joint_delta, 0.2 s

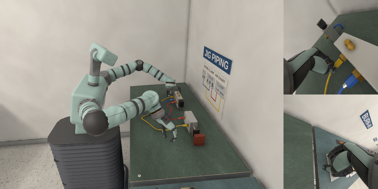R joints 131 99 -109 126 -140 103 -115, 489 -364 215, 0 0 -100, 71 -70 0, 25, tips 13 20 105, 17 58 105, 3 58 105. L joints 109 53 -118 69 -122 97 -81, 630 367 50, -1 0 -100, 2 -100 0, 0, tips 8 -32 105, 17 -42 106, 4 -43 106. Torso joints 141. Base. Camera 354 -1027 781, 2 90 -44, 100 -5 -5

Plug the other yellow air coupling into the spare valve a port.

R500502500501500500500499t500500500i500500500m500500501 L508510499523494500515500t509463479i497523487m500513492 B501500499
